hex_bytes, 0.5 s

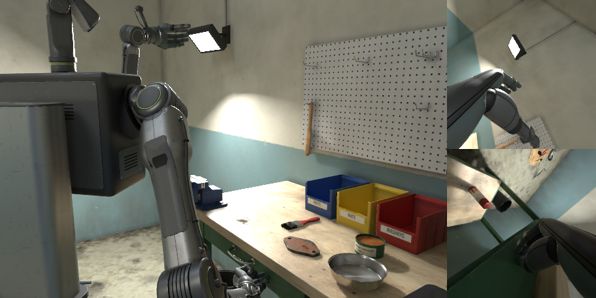R 133 636 1043, 70 5 71, -68 35 64, 3, tips 18 46 148, 28 67 149, 7 67 149, -12 48 79, -26 47 71. L -156 -247 1484, 98 -13 17, 17 -1 -98, 114, tips 18 13 147, 25 -124 148, 5 -124 149, -15 -125 145, -33 -123 122. Camera 672, 0 18 98, 100 1 0

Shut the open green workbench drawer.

7DB8D74DC801800800B068087637F87FF8C97FF8008BF7FA8008008008008008008018078027FF800800000800800800800800800800800800800800800800800800
